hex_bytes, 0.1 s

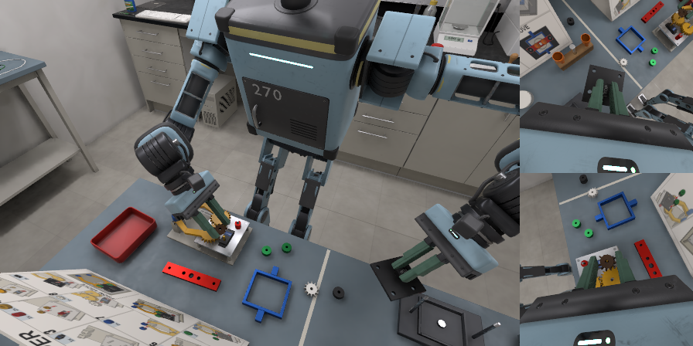R -91 522 359, 54 78 -32, -50 0 -87, 32. L 262 463 226, -61 77 -16, -24 1 97, 13. Base. Camera 618, 0 70 72, 100 -1 0

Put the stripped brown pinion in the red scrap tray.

76F81F76F7787F98ABFFF800800800800800800FFF800800800
